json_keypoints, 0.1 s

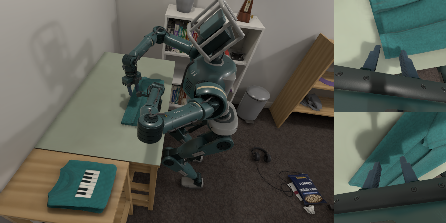R 446 -20 86, -9 3 -100, -56 -83 3, 42. L 317 158 65, 16 1 -99, -45 -89 -9, 42. Base. Camera 204 852 826, 2 -71 -71, -99 -12 9
{"right": {"points": [456.8, -23.4, 205.5, 463.2, 5.5, 85.2, 428.7, -45.7, 86.9]}, "left": {"points": [297.6, 156.0, 183.7, 303.3, 129.9, 62.6, 331.4, 185.4, 68.1]}, "base": [0.0, 0.0, 0.000]}

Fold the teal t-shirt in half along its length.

{"right": {"points": [463.4, 11.6, 199.7, 465.4, 42.0, 79.6, 438.1, -13.4, 81.0]}, "left": {"points": [294.4, 154.9, 177.7, 302.9, 126.9, 57.2, 323.5, 185.7, 61.1]}, "base": [-0.1, 0.0, 0.000]}
